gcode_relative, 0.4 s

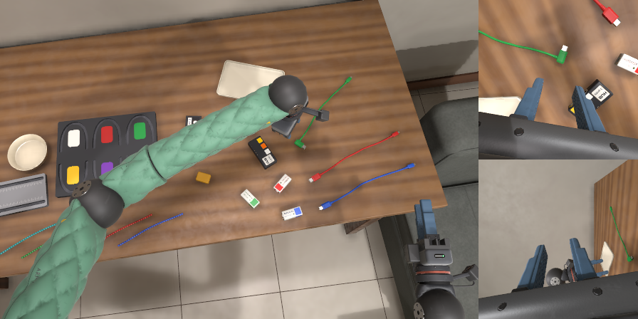R 945 -53 288, 77 64 -1, 9 -12 -99, 33. L 987 307 113, 15 -8 -98, -98 -17 -14, 42. Camera 558 119 1107, 25 22 -94, 65 -76 -1

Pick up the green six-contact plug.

T1 G91 G1 X9.2 Y9.8 Z-14.4 A6.1 B4.3 C0.4 S25.9
T2 G91 G1 X15.8 Y-37.0 Z-40.7 A4.1 B7.4 C-6.0 S36.0
